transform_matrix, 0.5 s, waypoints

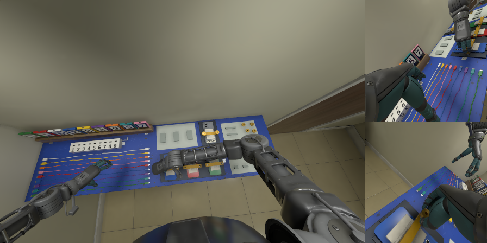R 231 122 49, 0 0 -100, -17 98 0, 20, tips 15 29 124, 23 64 125, 6 64 125, -10 43 56. L 253 414 156, 0 0 -100, -82 57 0, 96, tips 15 12 123, 21 -106 124, 4 -106 125, -13 -107 122. Base. Head -9 69. Camera 216 -8 864, 36 -5 -93, -15 -99 0
right matrix: -0.985 -0.175 -0.002 0.231 -0.175 0.985 0.004 0.122 0.002 0.004 -1.000 0.049; gripper: 0.020; thumb: 0.015 0.029 0.124; index: 0.023 0.064 0.125; middle: 0.006 0.064 0.125; ring: -0.010 0.043 0.056
left matrix: -0.568 -0.823 -0.003 0.253 -0.823 0.568 -0.004 0.414 0.005 0.000 -1.000 0.156; gripper: 0.096; thumb: 0.015 0.012 0.123; index: 0.021 -0.106 0.124; middle: 0.004 -0.106 0.125; ring: -0.013 -0.107 0.122
base: 0.000 0.000 0.000
head: -0.151 1.199

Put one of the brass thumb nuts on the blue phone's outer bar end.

right matrix: -0.702 0.712 -0.004 0.231 0.712 0.702 0.006 0.124 0.008 0.001 -1.000 0.049; gripper: 0.005; thumb: 0.016 0.047 0.119; index: 0.022 0.056 0.123; middle: 0.006 0.056 0.122; ring: -0.011 0.042 0.056
left matrix: -0.568 -0.823 -0.004 0.252 -0.823 0.568 -0.004 0.414 0.005 0.001 -1.000 0.155
head: -0.153 1.199
